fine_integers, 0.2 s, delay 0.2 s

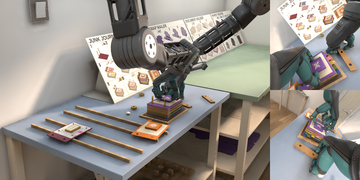R 210 -177 -4, 0 0 -100, -6 100 1, 16, tips 17 25 106, 17 69 107, 7 44 74, -10 40 66. L 151 -68 51, -11 -5 -99, -95 -28 12, 25, tips 17 -19 107, 17 -73 108, 6 -45 63, -10 -44 55. Base. Camera -704 787 496, 74 -60 -32, -63 -78 0
20973,-17744,-407,935,-31366,-78,1638,1700,2498,10620,1705,6872,10743,666,4399,7374,-984,3991,6599,15059,-6806,5123,24321,-18124,-855,2490,1665,-1918,10702,1690,-7321,10764,628,-4496,6274,-998,-4351,5541,0,0,0

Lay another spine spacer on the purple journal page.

21039,-17670,-408,938,-31367,-77,959,1800,2998,10620,1805,6372,10742,667,4400,7384,-982,3975,6531,15031,-6784,5054,24321,-18129,-862,996,1668,-2168,10652,1690,-7071,10713,630,-4501,6270,-997,-4359,5544,2,-15,1
